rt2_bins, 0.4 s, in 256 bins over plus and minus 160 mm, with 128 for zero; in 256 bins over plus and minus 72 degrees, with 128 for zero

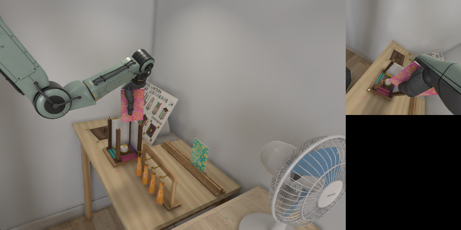R 353 459 266, 8 -8 -99, -61 79 -12, 0, tips 20 46 148, 27 65 150, 5 65 149, -16 63 145. Base. Camera 672 -430 660, -12 91 -39, 98 18 10

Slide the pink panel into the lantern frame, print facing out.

0 123 124 121 128 128 143 255 128 128 128 128 128 128 128 128 128 128 128 128 128 128 128
